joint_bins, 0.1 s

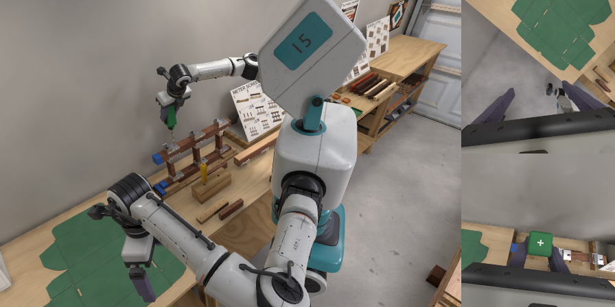R joints 110 19 -96 73 -102 91 -100, 637 -153 383, 45 -24 -86, -47 -88 0, 42. L joints 4 110 13 105 114 -101 38, 345 455 383, 0 0 -100, 33 -94 0, 128. Torso joints 382. Base. Camera 63 718 1020, 25 -72 -64, -95 -32 -1

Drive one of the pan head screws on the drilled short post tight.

128 128 128 128 128 128 128 63 128 128 128 128 128 128 128 255 128 128 128 128
